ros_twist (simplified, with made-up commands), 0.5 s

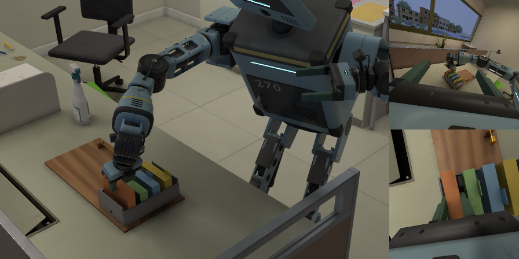R 650 -280 119, -13 -42 -90, -96 27 1, 29. L 427 209 484, 53 -84 -7, -84 -54 8, 110. Base. Camera 1651 731 1164, -69 -49 -52, -56 83 -4

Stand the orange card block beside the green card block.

right_twist: {linear: {x: -0.002, y: -0.010, z: -0.058}, angular: {x: 0.12, y: -0.04, z: 0.00}}
right_gripper: {position: 0.021}
left_twist: {linear: {x: 0.000, y: 0.000, z: 0.000}, angular: {x: 0.00, y: 0.00, z: 0.00}}
left_gripper: {position: 0.110}
cmd_vel: {linear: {x: 0.000, y: 0.000}, angular: {z: 0.000}}
